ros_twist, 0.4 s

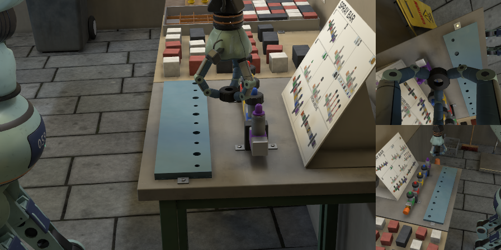R 527 -197 157, 0 0 -100, -61 79 0, 36, tips 0 -26 132, 23 13 132, -22 13 132. Base. Camera 447 -1407 647, -1 91 -41, 100 -1 -4

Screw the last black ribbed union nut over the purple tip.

twist: {linear: {x: 0.137, y: 0.042, z: -0.013}, angular: {x: 0.01, y: -0.01, z: 0.20}}
gripper: {position: 0.022}
thumb: {thumb_x: 0.000, thumb_y: 0.000, thumb_z: 0.000}
index: {index_x: 0.000, index_y: 0.000, index_z: 0.000}
middle: {middle_x: 0.000, middle_y: 0.000, middle_z: 0.000}
cmd_vel: {linear: {x: 0.000, y: 0.000}, angular: {z: 0.000}}
